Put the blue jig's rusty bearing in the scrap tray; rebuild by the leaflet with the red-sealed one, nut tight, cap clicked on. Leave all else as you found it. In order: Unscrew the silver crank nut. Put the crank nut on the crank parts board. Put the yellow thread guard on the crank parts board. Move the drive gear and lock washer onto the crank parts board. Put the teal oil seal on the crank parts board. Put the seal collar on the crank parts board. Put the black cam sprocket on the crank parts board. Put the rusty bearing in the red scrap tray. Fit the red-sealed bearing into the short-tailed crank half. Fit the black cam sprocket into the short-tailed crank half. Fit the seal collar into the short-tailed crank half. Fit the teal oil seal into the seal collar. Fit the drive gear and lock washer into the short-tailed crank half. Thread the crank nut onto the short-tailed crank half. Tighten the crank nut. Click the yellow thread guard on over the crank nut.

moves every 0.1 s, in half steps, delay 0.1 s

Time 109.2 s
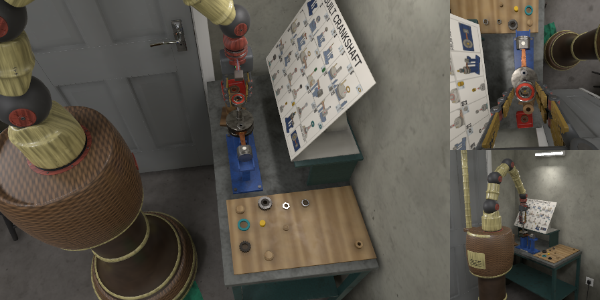C555 R497701443500600500401500487050e429557413

hold
hold
R501498494
hold
R499496496
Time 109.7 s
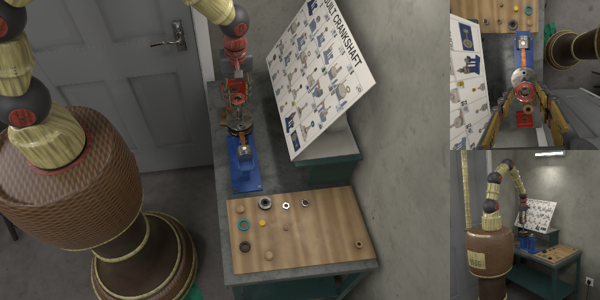C555 R497701443500600500401500487050e429557413

hold
hold
R499500498
R502506499
R502520499
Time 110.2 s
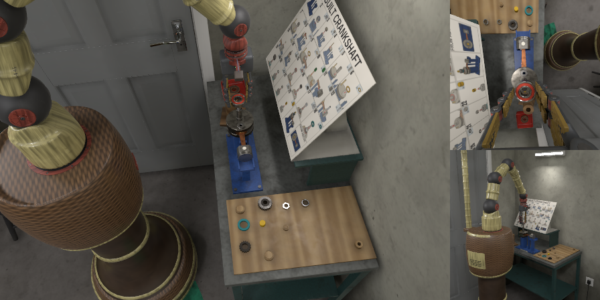C555 R498701442500600500401500487050e429557413

R502532499499500498500
R499536498
R499528498
R497520497
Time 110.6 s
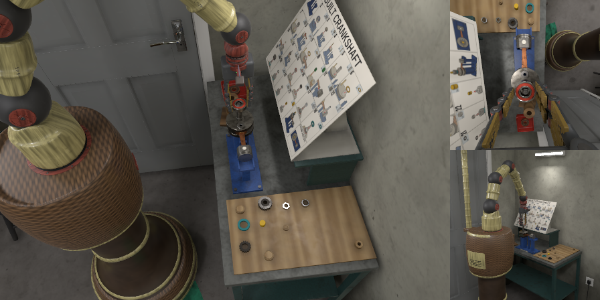C555 R498708443500600500401500487050e432561415

R496514495
hold
Re519502508
hold
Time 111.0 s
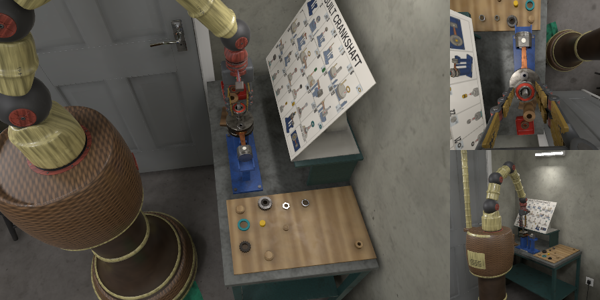C555 R498712443500600500401500487050e434562415

hold
R499514498
R499530498
R497544497
